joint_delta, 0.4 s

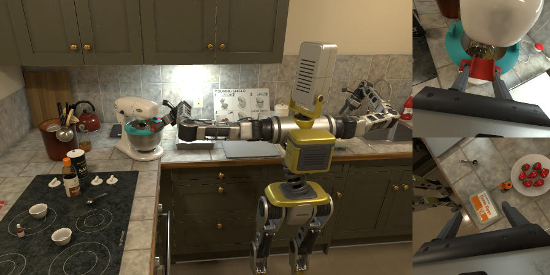R joints 86 75 -66 74 -71 99 -66, 451 -446 220, 15 42 -90, 94 -34 0, 90. L joints 65 102 -64 103 -130 65 67, 398 654 211, 45 62 -64, 81 -59 0, 49. Torso joints 477. Base. Camera -1140 565 842, 90 -10 -42, -10 -99 1

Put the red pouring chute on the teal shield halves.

L500500500500500500500511 B500500500
